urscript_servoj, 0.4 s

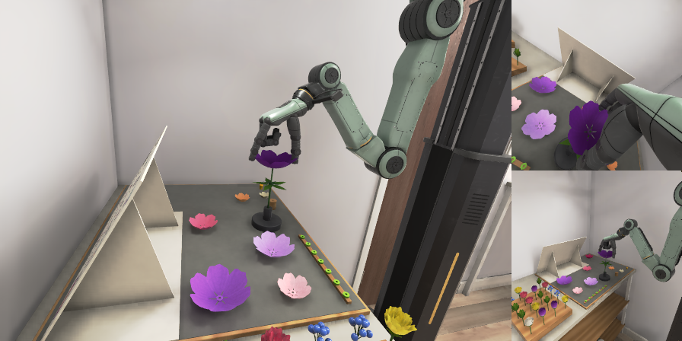R joints -17 -2 141 8 -99 1, 454 170 222, 1 12 -99, 92 38 5, 71, tips 20 -5 149, 20 119 150, 8 52 83, -14 50 73. Torso joints 754. Base. Camera 437 836 391, 9 -95 -31, -99 -13 9
servoj([-0.2892, -0.0367, 2.4576, 0.1467, -1.7254, 0.0090])
rq_move(98)
set_thumb([0.020, -0.005, 0.149])
set_index([0.020, 0.119, 0.150])
set_middle([0.008, 0.052, 0.083])
set_ring([-0.014, 0.050, 0.073])
set_torso([0.754])
set_base([0.000, 0.000, 0.0000])

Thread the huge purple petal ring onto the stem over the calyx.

servoj([-0.2895, -0.0992, 2.3997, 0.1448, -1.6077, -0.0084])
rq_move(131)
set_thumb([0.020, -0.002, 0.149])
set_index([0.020, 0.115, 0.151])
set_ring([-0.014, 0.049, 0.074])
